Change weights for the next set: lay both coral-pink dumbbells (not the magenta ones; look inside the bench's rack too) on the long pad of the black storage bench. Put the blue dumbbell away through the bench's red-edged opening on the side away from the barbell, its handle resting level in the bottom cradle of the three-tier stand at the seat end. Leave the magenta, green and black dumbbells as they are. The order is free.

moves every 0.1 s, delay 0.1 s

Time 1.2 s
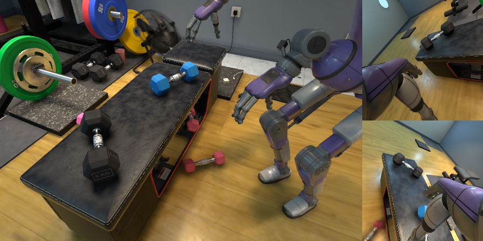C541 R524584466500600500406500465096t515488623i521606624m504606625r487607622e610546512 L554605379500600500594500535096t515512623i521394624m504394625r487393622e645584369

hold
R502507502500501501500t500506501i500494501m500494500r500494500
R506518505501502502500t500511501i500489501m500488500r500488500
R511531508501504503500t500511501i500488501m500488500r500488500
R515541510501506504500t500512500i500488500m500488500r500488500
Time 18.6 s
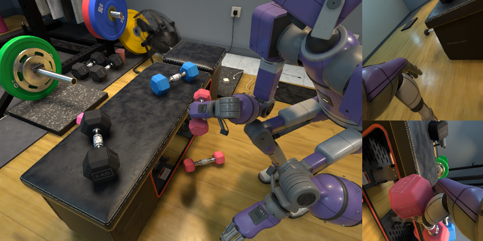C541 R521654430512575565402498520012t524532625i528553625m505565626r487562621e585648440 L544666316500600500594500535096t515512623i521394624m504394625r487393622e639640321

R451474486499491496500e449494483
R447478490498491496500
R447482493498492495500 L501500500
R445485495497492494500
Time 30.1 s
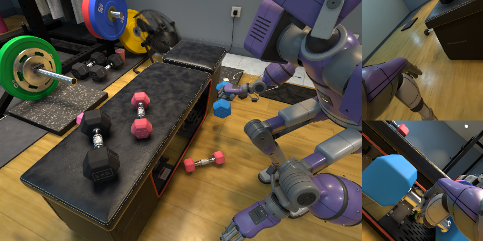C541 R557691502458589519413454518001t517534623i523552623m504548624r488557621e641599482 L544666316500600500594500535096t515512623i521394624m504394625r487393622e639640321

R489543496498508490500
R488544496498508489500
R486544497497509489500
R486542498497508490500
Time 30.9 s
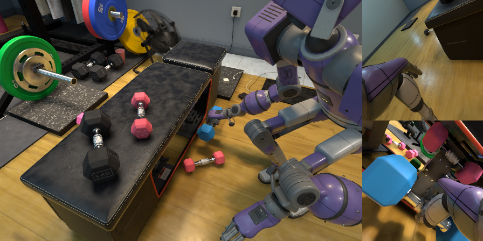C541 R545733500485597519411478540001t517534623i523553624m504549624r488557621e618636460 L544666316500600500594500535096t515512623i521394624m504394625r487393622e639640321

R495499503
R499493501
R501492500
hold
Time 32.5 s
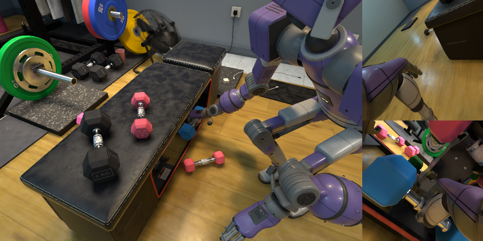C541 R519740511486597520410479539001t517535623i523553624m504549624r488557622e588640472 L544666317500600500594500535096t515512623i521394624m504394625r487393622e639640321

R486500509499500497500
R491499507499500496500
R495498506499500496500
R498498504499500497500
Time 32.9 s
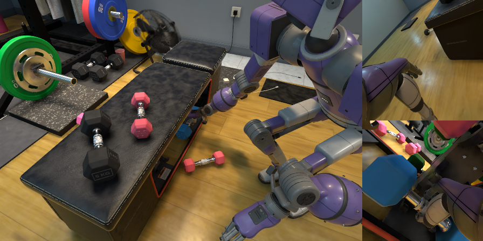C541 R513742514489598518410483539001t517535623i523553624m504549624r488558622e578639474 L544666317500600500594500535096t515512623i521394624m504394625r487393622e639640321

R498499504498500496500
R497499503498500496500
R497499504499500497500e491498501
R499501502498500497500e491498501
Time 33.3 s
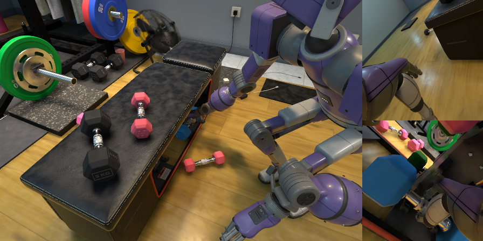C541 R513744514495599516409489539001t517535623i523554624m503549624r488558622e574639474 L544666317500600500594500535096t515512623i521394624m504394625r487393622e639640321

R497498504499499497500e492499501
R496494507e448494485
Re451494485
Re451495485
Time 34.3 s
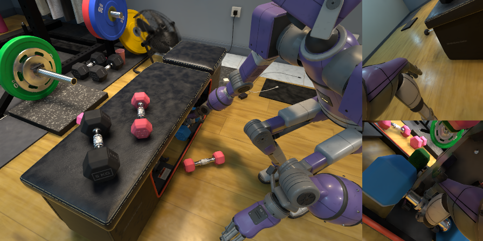C541 R513745514499599514408493539001t517536623i523554624m503550624r488558622e571638474 L544666317500600500594500535096t515512623i521394624m504394625r487393622e639640321

Re457494490
R497503505t502527488i497486494m501493496e457494490
Rt500512496i498494498m501497498r500498499e458494491
R497498508501499500500t501499500i500499500m501500500r500501500
R500497506504500503500t501497501i500500499m500501500e498499502
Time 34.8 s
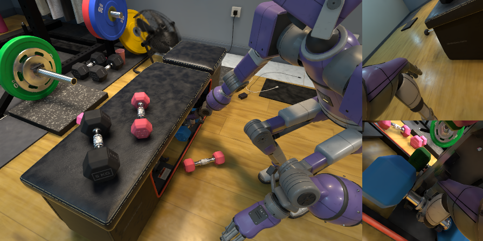C541 R512746513498599512408494539002t516536623i523555624m504550625r488559622e564637473 L544666316500600500594500535096t515512623i521394624m504394625r487393622e639640321

R504496502505501506500t500499500i501501500m499501500r500501500e516501506
R509497499505501507500t499503499i500500499m500498497r501499499e519503504
R507497500505501507500t500500499i500500499m500500498r501500498e512504498
R506499499504501505500t499494499i499508499m500509497r501506498
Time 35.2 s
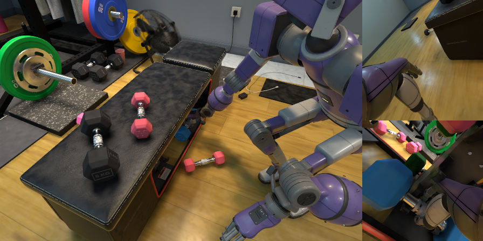C541 R512744514488598517410482539017t517528624i524561625m503560628r487565623e566637474 L544666316500600500594500535096t515512623i521394624m504394625r487393622e639639321

R506499498503501504500t498487500i499515500m501515496r501507498
R508498498503500505500t497485499i496517499m501514496r500513498
R507496497503500507500t498491500i496514499m502514495r500508499
R505494497503501508500t499499500i498503500m501511497r499504500
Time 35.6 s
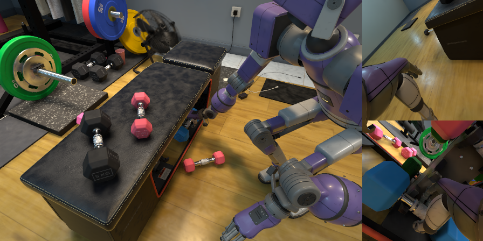C541 R512743514481596521412474539042t516516624i523575625m504573625r488573621e570638474 L545666316500600500594500535096t515512623i521394624m504394625r487393622e639640321

R505492498504501508500t500504501i500497501m501504500
R506489498503500507500m500497502
R508488496502500505500m499495503
R513488494i500499500m499495502
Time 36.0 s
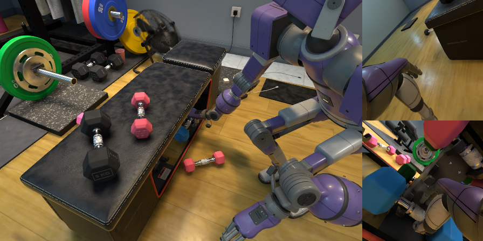C541 R514739513471592526416462538048t515516624i521578625m505581623r487577621e577638475 L545666316500600500594500535096t515512623i521394624m504394625r487393622e639640321

R520489490
R529488487
R536487484
R538488477499502500500e544490501
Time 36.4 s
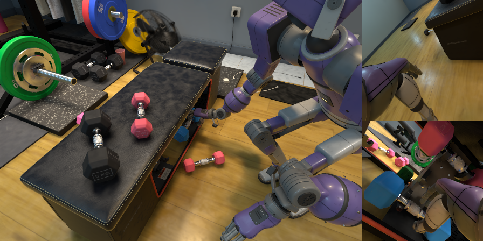C541 R524733509469591527417460538044t515517625i521577625m504576625r487577621e593636479 L545666316500600500594500535096t515512623i521394624m504394625r487393622e639640321

R536491471498505500500e541491493
R524497465495510498500e531500482
R510503461493514497500
R499506459492516496500
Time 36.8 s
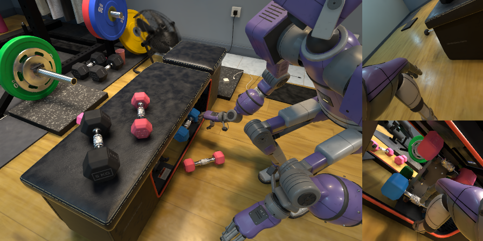C541 R536730496474593526421464549044t515517625i521577625m504576625r487577621e610633476 L545666316500600500594500535096t515512623i521394624m504394625r487393622e639640321

R497506460492516496500e499512476
R497506460491516496500e491509487
R498507460491517496500e487509490
R498507461492517496500e485510489
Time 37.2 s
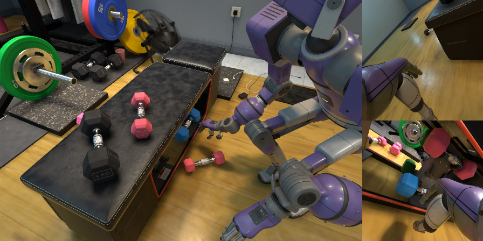C541 R535733479484597519433475570044t515517625i521577625m504576625r487577621e611637466 L545666316500600500594500535096t515512623i521394624m504394625r487393622e639640321

R497506462492516496500e482510489
R496506462491516496500e481510487
R496507463492516496500e483511480
R496507464492515495500
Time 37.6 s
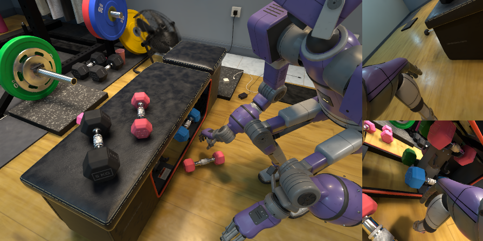C541 R535735462493599510452488587044t515517625i521577625m504576625r487577621e604642461 L545666316500600500594500535096t515512623i521394624m504394625r487393622e639640321

R496507466492515496500
R498508473494512497500e486506480
R499510482496508498500e484504491
R499507490e489502498
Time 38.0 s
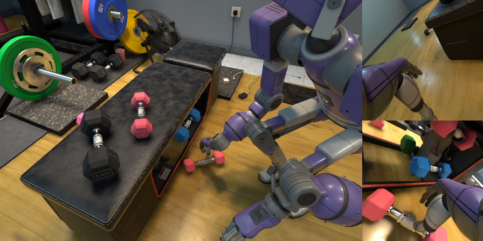C541 R534739449499600501469499595044t515517625i521577625m504576625r487577621e598646451 L545666316500600500594500535096t515512623i521394624m504394625r487393622e639640321

hold
hold
hold
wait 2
R499510500
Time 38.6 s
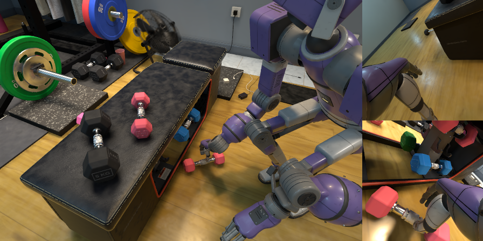C541 R534740448500600499471500596044t515517625i521577625m504576625r487577621e595646450 L545666316500600500594500535096t515512623i521394624m504394625r487393622e639640321

R497520499
R496525499
R497526499
R499524499
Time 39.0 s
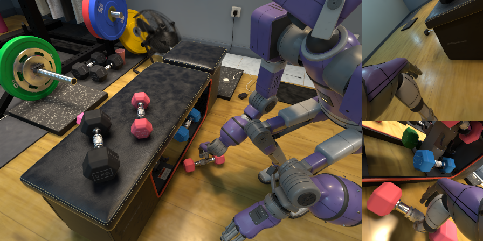C541 R533747448500600500471500596044t515517625i521577625m504576625r487577621e590647447 L545666316500600500594500535096t515512623i521394624m504394625r487393622e639640321

R500521499
R500519500
R500516500
R500509500
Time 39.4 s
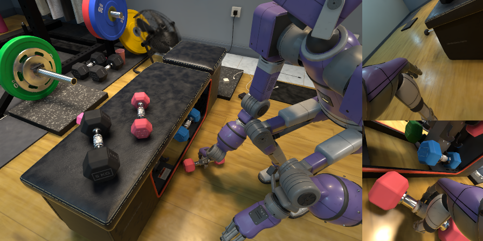C541 R532757447499600499471500596044t515517625i521577625m504576625r487577621e580648441 L545666316500600500594500535096t515512623i521394624m504394625r487393622e639640321

hold
R500500500
hold
Rt500503500i500497500m500497500r500498500
Rt500505500i500495500m500495500r500495500
Rt500505500i500495500m500495500
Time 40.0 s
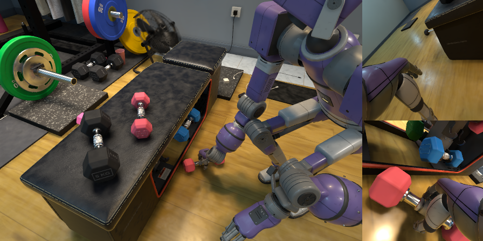C541 R532759447499600499471500596043t515517625i521576625m504576625r487577621e577648439 L545666316500600500594500535096t515512623i521394624m504394625r487393622e639640321

Rt500505500i500495500m500495500r500496500
Rt500505500i500495500m500495500r500496500
Rt500505500i500495500m500495500r500496500
Rt500505500i500495500m500495500r500496500
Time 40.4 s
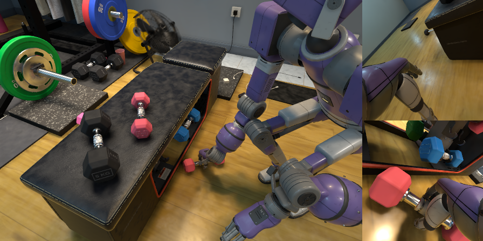C541 R532759447499600499471500596030t515524625i521569625m504569625r487571621e577648439 L545666316500600500594500535096t515512623i521394624m504394625r487393622e639640321

Rt500505500i500495500m500495500r500496500
Rt500505500i500495500m500495500r500496500
Rt500505500i500495500m500495500r500496500
Rt500505500i500495500m500495500r500496500
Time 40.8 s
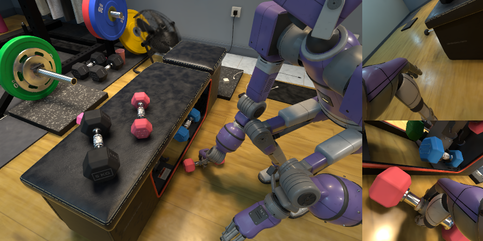C541 R532759447500600499471500596018t515530625i521563625m504563625r487566621e577648439 L545666316500600500594500535096t515512623i521394624m504394625r487393622e639640321

Rt500506500i500495500m500495500r500496500
Rt500506500i500498500m500495500r500496500
Rt500501500i500500499m500495500r500496500
Rm500495500r500496500
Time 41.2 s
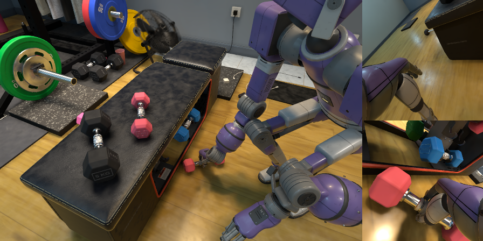C541 R532759447500600499471500596009t515533625i521560626m504556625r487561621e577648439 L545666316500600500594500535096t515512623i521394624m504394625r487393622e639640321

Rt501510497i500493498m500499499r500493500
Rt502524491i499487496m500496497r501492499
Rt504535484i499481493m501493495r501496498
Rt504536483i498480492m501492496r501494498
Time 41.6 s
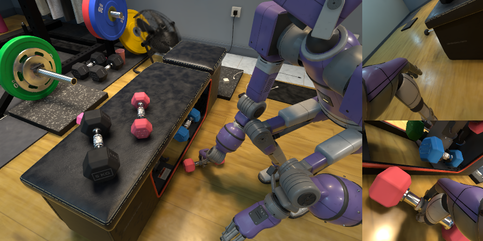C541 R532759447500600499471500596004t515536624i521558625m504553624r487556622e576648439 L545666316500600500594500535096t515512623i521394624m504394625r487393622e639640321

Rt504533484r501494498
Ri499480492r501494498e497500507
Rt505531485i503479491r501494497
R500491502e509500515
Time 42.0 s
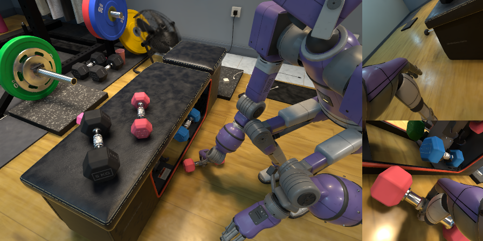C541 R532759447499600499470501595000t514539623i516558624m505551623r488556622e575647439 L544666316500600500594500535096t515512623i521394624m504394625r487393622e639640321

R500479501e523500524
R498464495t503532484i497481492m500494497r500495498
R498453487
R499441481e529498520
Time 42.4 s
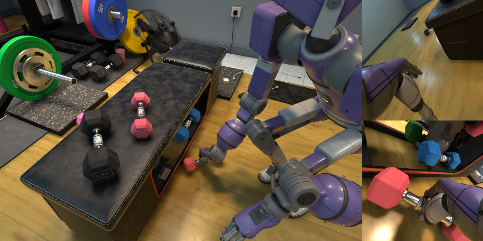C541 R533753446500600499471501596000t516539623i521557625m505551624r488557622e582647447 L544666316500600500594500535096t515512623i521394624m504394625r487393622e639640321

R498442479e514497520
R498453479i504478492e500498518
R500469485e495500511
R499480490e496501504
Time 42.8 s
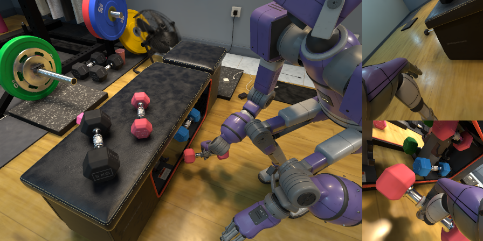C541 R533734439500600500471500596000t517540623i516559624m504551624r488554621e590646455 L544666316500600500594500535096t515512623i521394624m504394625r487393622e639639321

R498489495t502530485i503476491
Rt503531485i503478492
hold
hold
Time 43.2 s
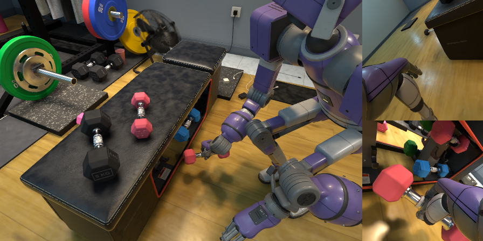C541 R533730436500600499471501596000t517540623i520559625m505551624r488556622e590645457 L544666316500600500594500535096t515512623i521394624m504394625r487393622e639640321

R498486496501499501500e496500503
R498474491502497502500e490499510
R497460485502493503500e485496518
R498451481503491505500e480494522
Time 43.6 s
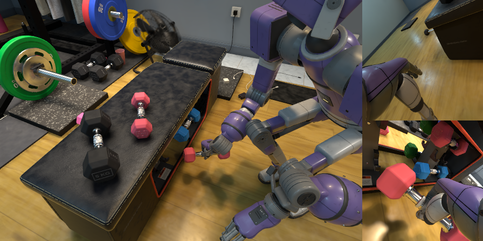C541 R532726434498600501469499595000t518540623i516560625m504551624r488554621e588645459 L544666316500600500594500535096t515512623i521394624m504394625r487393622e639640321

R498445481503490507500e479494520
R498442482503489508500e481493517
R499439485502489510500e486493514
R498439488502490511500e493495511
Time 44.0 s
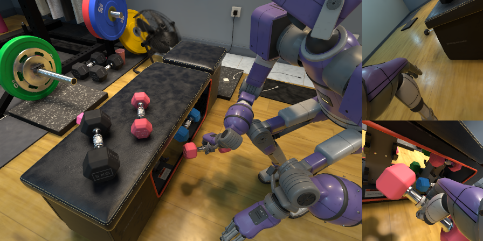C541 R531705427488599504456491589000t518540623i516560625m504551624r488554621e581642467 L544666316500600500594500535096t515512623i521394624m504394625r487393622e639640321

R497439492502490512500e502497508
R496440496503491512500e512498505
R493440502505492513500e518499503
R489440507507494514500e520500502
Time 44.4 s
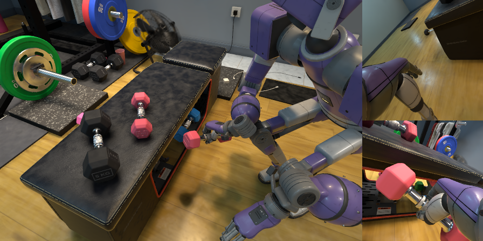C541 R529681423471596504446480582000t517540623i516560625m504551624r488555621e582641472 L544666316500600500594500535096t515512623i521394624m504394625r487393622e639640321

R484444514508496514500e518499501
R480449519510498512500e515499500
R475455525511501510500e513501497
R471460529511504508500e512504492
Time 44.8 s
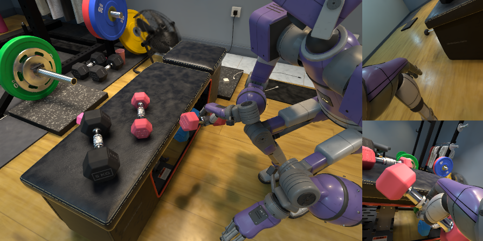C541 R522660429453588512446461574000t517540623i516560625m504551624r488554621e589640472 L544666316500600500594500535096t515512623i521394624m504394625r487393622e639640321

R469465533509507505500e508506486
R468469536507509503500e504508480
R467471539504510501500e500511474
R469474540502510499500e487510478
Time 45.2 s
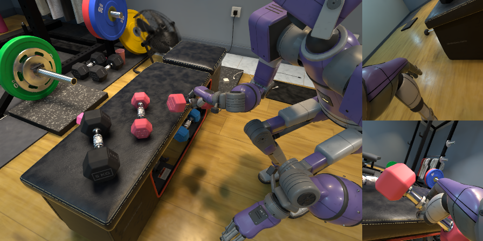C541 R508646444449581527456448573000t517540623i516559625m504550623r488554621e593642467 L544666316500600500594500535096t515512623i521394624m504394625r487393622e639640321

R468475543499511498500e473508485
R468478543497511496500e466507484
R468482545494511494500e460505483
R468488545491511491500e455503483
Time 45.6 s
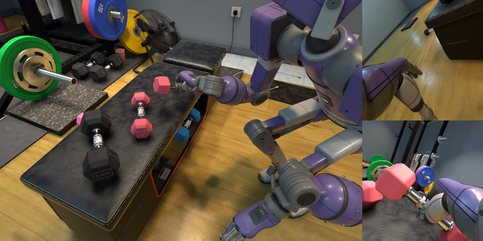C541 R495639463457584534466450579000t517540623i516559625m504550623r488554621e584645459 L544666316500600500594500535096t515512623i521394624m504394625r487393622e639640321

R468495543489510489500e450498488
R470502536488508488500e452495487
R473507530488506488500e454491486
R475510526486505488500e456489484
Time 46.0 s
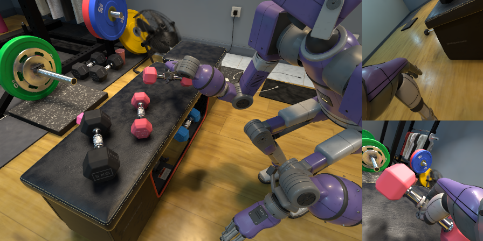C541 R483640481475593526472468590000t517540623i516559625m504550623r488554621e565645453 L544666316500600500594500535096t515512623i521394624m504394625r487393622e639640321

R480511520486505488500e460487488
R484510515488504490500e466486493
R487508511491503493500e474488495
R492506506494502496500e483492493
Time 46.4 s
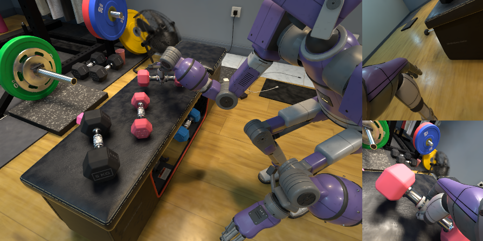C541 R476648489492599509475489596000t517540623i516559625m504550624r488554621e550640448 L544666316500600500594500535096t515512623i521394624m504394625r487393622e639640321

R495504502497500498500e493497494
R498504500
R499501500
hold
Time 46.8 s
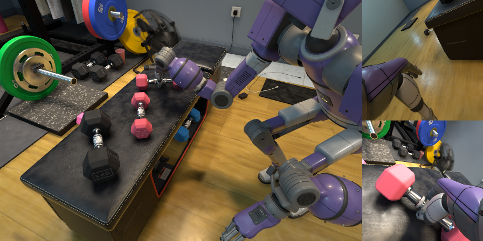C541 R474654491498600501476499597000t518540623i516559625m504550624r488554621e546638445 L544666316500600500594500535096t515512623i521394624m504394625r487393622e639640321

hold
R500501500t501523490i503483494m500496498r500498499
Rt500507498i501495499m500499500r500499500
R500500500t500499500i500501500m500501500r500501500
R500499500t500499500i499501500m500502500r500502500
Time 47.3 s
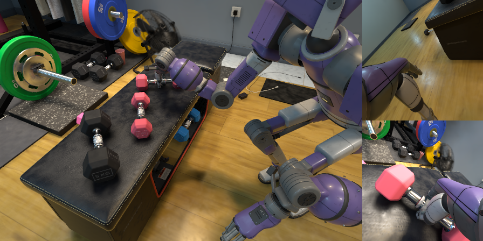C541 R473654491498600502476498597001t517539623i517560625m504550624r487554621e546638445 L545666316500600500594500535096t515512623i521394624m504394625r487393622e639640321

R500498499t500499500i499501500m500502500r500503500
R500498499i499501500m500502500r500503500
R501497500t500495499i500505499m500509500r500505500
R501494500t499486500i501510499m501514500r500512500
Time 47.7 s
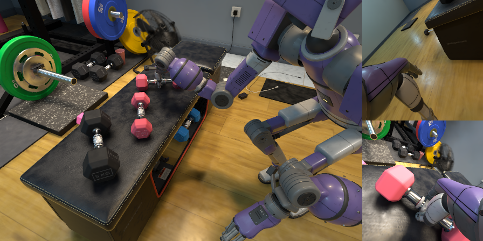C541 R473654491498600502476498597007t517536624i516563626m504554624r487557621e546638445 L544666316500600500594500535096t515512623i521394624m504394625r487393622e639640321

R502491500t498478500i503514500m501520500r500518500
R502487499t498479500i502516500m501524499r501522499
R504479499t499488500i501510500m500517500r500514500
R507471498i502504500m499508501e489494495
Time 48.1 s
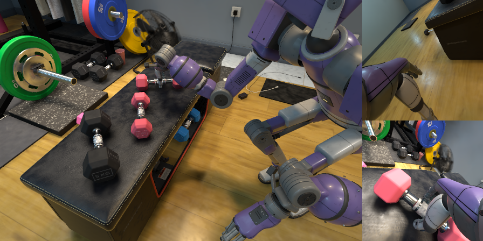C541 R474650491498600502476498597045t516516624i518578625m505575624r488576621e545637446 L545666316500600500594500535096t515512623i521394624m504394625r487393622e639640321

R517466494i503500500m499500501e491496487
R526465488
R529467487
R527471488e498498496
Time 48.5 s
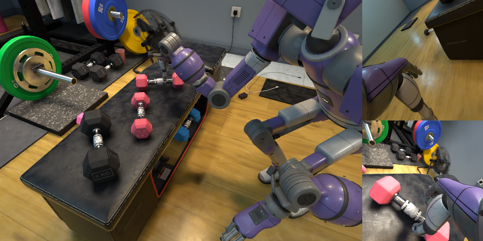C541 R481636489497600502476498597055t515511624i521582625m504582625r487583621e542636443 L545666316500600500594500535096t515512623i521394624m504394625r487393622e639640321

R522477490e494496488
R516484493e492495484
R508492496e494496489
hold
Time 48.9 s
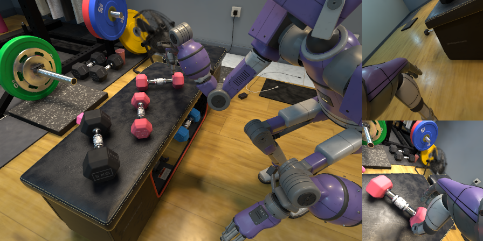C541 R490626484497600502476498597055t515511624i521582625m504582625r487583621e541635438 L544666316500600500594500535096t515512623i521394624m504394625r487393622e639640321

hold
hold
hold
hold
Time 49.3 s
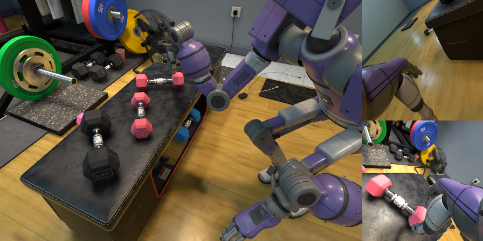C541 R491625484498600502476498597055t515511624i521582625m504582625r487583621e540635437 L545666316500600500594500535096t515512623i521394624m504394625r487393622e639640321

hold
hold
hold
hold
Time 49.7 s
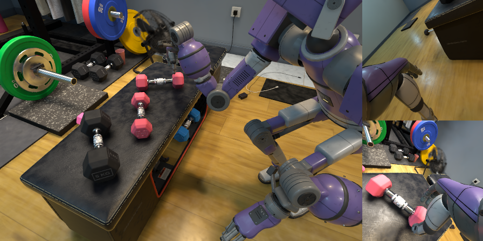C541 R491625484498600502476498597055t515511624i521582625m504582625r487583621e540635437 L545666316500600500594500535096t515512623i521394624m504394625r487393622e639640321

done
